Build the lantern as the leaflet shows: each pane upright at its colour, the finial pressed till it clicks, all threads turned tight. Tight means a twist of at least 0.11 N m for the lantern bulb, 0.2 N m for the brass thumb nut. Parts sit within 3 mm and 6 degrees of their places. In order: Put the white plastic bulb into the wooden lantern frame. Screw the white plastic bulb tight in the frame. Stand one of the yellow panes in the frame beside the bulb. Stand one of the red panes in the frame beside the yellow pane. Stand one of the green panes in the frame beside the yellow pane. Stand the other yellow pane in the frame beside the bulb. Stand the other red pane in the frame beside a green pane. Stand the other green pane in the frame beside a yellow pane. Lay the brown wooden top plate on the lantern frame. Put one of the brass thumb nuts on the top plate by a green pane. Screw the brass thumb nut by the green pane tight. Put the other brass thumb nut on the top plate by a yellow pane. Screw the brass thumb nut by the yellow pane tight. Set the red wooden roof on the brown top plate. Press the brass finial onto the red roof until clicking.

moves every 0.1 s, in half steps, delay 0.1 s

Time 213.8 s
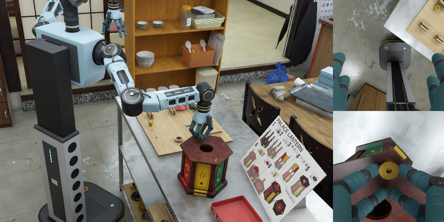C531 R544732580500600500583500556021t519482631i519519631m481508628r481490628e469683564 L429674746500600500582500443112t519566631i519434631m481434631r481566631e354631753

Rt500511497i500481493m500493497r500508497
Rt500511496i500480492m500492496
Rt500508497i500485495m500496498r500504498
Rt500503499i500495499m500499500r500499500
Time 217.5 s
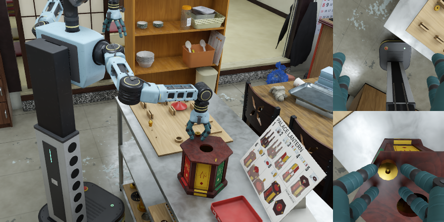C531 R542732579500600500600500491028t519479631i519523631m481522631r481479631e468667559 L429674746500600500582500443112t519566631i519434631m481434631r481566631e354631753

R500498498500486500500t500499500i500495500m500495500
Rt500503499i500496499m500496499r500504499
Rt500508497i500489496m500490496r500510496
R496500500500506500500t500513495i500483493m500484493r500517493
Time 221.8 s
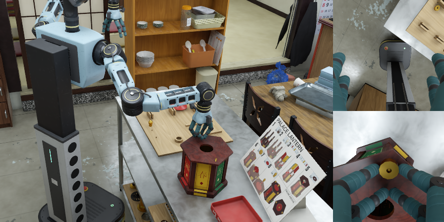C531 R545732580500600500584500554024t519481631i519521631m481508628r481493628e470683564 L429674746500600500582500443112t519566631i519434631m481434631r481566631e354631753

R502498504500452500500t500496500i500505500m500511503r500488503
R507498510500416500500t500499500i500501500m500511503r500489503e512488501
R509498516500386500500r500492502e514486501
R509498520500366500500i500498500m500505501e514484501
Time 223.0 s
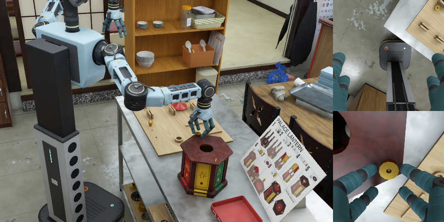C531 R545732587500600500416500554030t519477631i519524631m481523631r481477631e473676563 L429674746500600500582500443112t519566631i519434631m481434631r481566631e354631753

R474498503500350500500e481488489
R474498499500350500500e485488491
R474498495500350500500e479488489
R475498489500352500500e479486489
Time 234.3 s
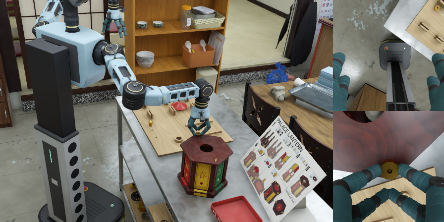C531 R543732588499600500400499509018t518485630i519519631m481505626r481495626e471674562 L429674746500600500582500443112t519566631i519434631m481434631r481566631e354631753

R514496491500616498500e510510507
R510496493500592498500
R506496494500574498500
R504496494500560500500
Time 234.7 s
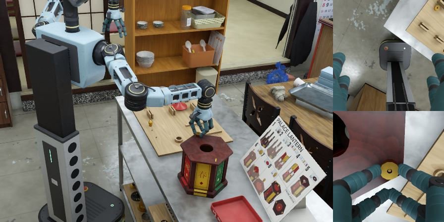C531 R546732587500600500429500571018t518485630i519519631m481505626r481495626e473676563 L429674746500600500582500443112t519566631i519434631m481434631r481566631e354631753

R502496492500554500500
R500496492500552500500e500506502
R500496492500550498500e498510502
R498496494500536498500
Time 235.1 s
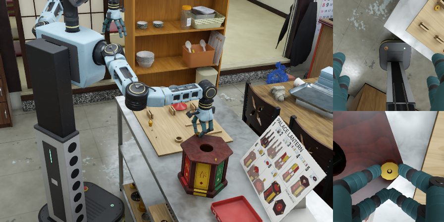C531 R547732586500600500457499590018t518485630i519519631m481505626r481495626e473676563 L429674746500600500582500443112t519566631i519434631m481434631r481566631e354631753

hold
hold
hold
hold
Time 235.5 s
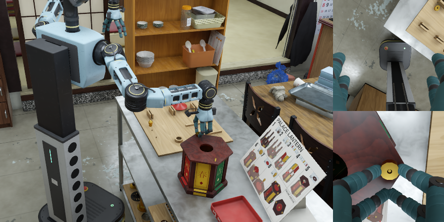C531 R547732585500600501471500596018t518485630i519519631m481505626r481495626e473677564 L429674746500600500582500443112t519566631i519434631m481434631r481566631e354631753

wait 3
Rt501530483i499454466m500469475
Ri499454466
Ri499454466
Ri499454466
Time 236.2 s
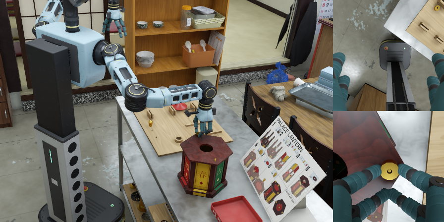C531 R547732585500600501471500596018t518485630i519519631m481505626r481495626e473677564 L429674746500600500582500443112t519566631i519434631m481434631r481566631e354631753

Ri498454465
Ri498454465
R496498498500504500500i498454465
R496498496500514500500i498454465
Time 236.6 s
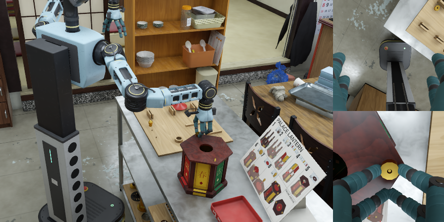C531 R547732585500600501471500596018t518485630i519519631m481505626r481495626e473677564 L429674746500600500582500443112t519566631i519434631m481434631r481566631e354631753

R498496494500528500500i498454465
R498496492500538500500i498454465
R498496492500544500500i498454465
R496496492500546500500i498454465e500508502
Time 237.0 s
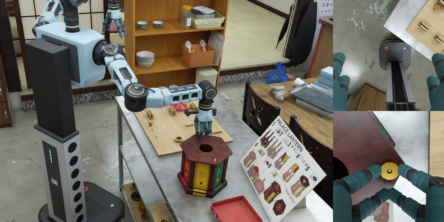C531 R547732584500600501483499599018t518485630i519519631m481505626r481495626e473677564 L429674746500600500582500443112t519566631i519434631m481434631r481566631e354631753

R496496492500546500500i498454465e498510502
R496496492500544500500i498454465e498510502
R496496492498542500500i498454465e500506502
R496496494498530500500i498454465
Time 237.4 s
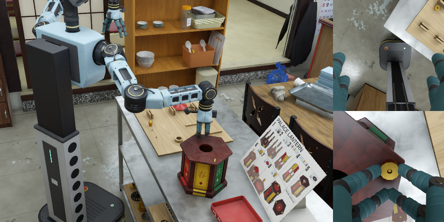C531 R547732583500600501509499600018t518485630i519519631m481505626r481495626e472679564 L429674746500600500582500443112t519566631i519434631m481434631r481566631e354631753

R496498496500518500500i498454465
Ri498454465
Ri498454465
Ri498454465
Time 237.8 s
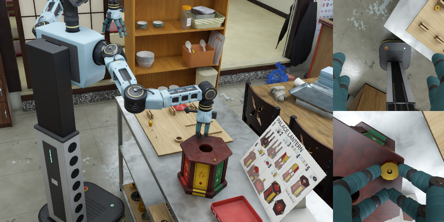C531 R547732583500600500521499598018t518485630i519519631m481505626r481495626e472679564 L429674746500600500582500443112t519566631i519434631m481434631r481566631e354631753

Ri498454465
Rt501516493i498472486m500483489r500517489
Rt500501500i500501500m500501500r500501500
Rt500498500i500502500m500502500r500498500
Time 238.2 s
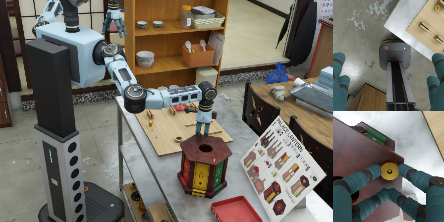C531 R547732583500600501522499598018t518484630i519519631m481505627r481495626e472679564 L429674746500600500582500443112t519566631i519434631m481434631r481566631e354631753

Rt500496500i500504500m500504500r500496500
Rt500492500i500506500m500511502r500488502
R498498500t501491501i500507500m500513503r500486503
Rt501495501i500503500m500513503r500486504
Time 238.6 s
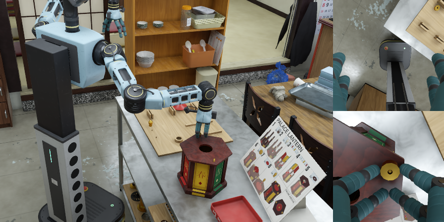C531 R547732582500600500522499598027t518480630i519523631m481510627r481491627e472679564 L429674746500600500582500443112t519566631i519434631m481434631r481566631e354631753

Ri500499500m500509503r500490503
R496488500i500498500m500506502
R496470500m500504501r500496501
R496454500498500500500
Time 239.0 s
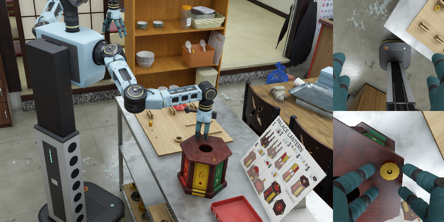C531 R547732583500600500522500597035t519475631i519526631m481523631r481477631e472679564 L429674746500600500582500443112t519566631i519434631m481434631r481566631e354631753

R498446500
R498452500
hold
R496486498
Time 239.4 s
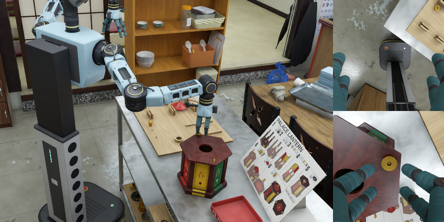C531 R547724583500600500522500597034t519475631i519525631m481525631r481475631e473677563 L429674746500600500582500443112t519566631i519434631m481434631r481566631e354631753

R496494498
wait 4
R498500500
hold
R498500500
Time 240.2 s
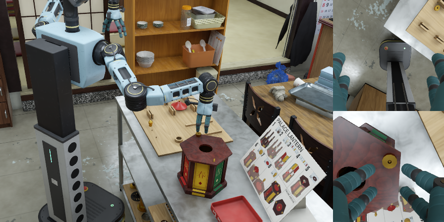C531 R547722582500600500522500597034t519475631i519525631m481525631r481475631e473676563 L429674746500600500582500443112t519566631i519434631m481434631r481566631e354631753

hold
hold
L496502500
Re504510504 L496506500e502506500
R498496500e506518504 L496514500e502514500
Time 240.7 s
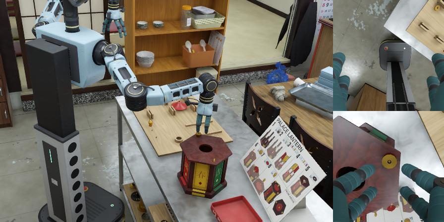C531 R547722583500600500522500597034t519475631i519525631m481525631r481475631e473676563 L429674746500600500582500443112t519566631i519434631m481434631r481566631e354631753

Re506524504 L496524500e502524500
Re508528502 L496532498e502534498
Re508532502 L496540498e502540498
Re510538501 L496544498e502546498
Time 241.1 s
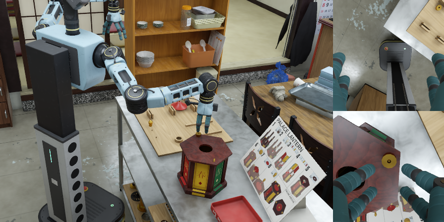C531 R547722583500600500522500597034t519475631i519525631m481525631r481475631e474680564 L429678746500600500582500443112t519566631i519434631m481434631r481566631e354634753

Re512540503 L498548500e502550500
Re512540503 L498550500e502552500
Re512540505 L498550500e502550500
Re512538505 L496546498e502548500
